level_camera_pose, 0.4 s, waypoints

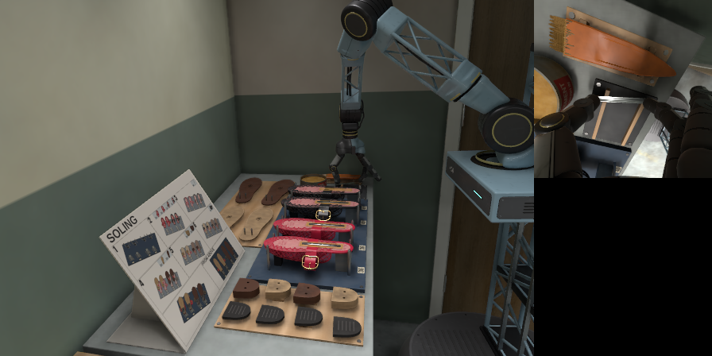R 311 575 1563, 0 100 -1, 100 0 3, 74, tips 0 -52 176, 30 113 167, 0 45 178, -30 111 168. Camera 604, -2 33 94, 100 6 0
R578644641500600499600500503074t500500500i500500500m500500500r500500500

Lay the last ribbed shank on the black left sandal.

R577637639500600499600500502059t500503500i500498501m500495499r500506495
